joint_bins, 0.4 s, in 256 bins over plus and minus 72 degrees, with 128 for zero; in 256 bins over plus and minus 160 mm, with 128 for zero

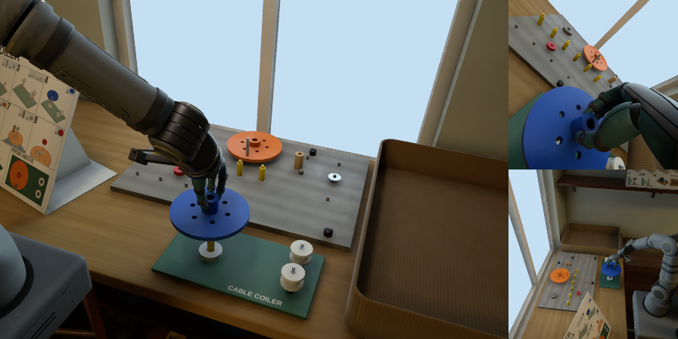R joints 40 3 -18 129 55 38 -97, 329 -243 142, 0 0 -100, 100 -3 0, 22, tips 13 21 105, 20 55 105, 5 56 106. Torso joints 574. Base. Camera -211 -500 613, 78 26 -56, 34 -94 4

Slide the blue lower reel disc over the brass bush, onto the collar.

124 134 129 124 119 124 139 22 128 128 128 128 128 128 128 128 128 128 128 128 128
